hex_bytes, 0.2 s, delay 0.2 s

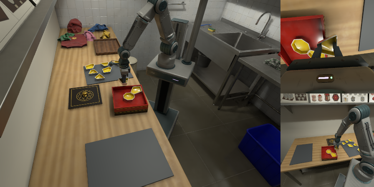R -79 688 954, 0 100 0, -22 0 98, 37. Base. Camera 802, 4 64 76, 100 -6 0

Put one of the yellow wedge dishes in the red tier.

7CC79D8127F380380F9EC800800800
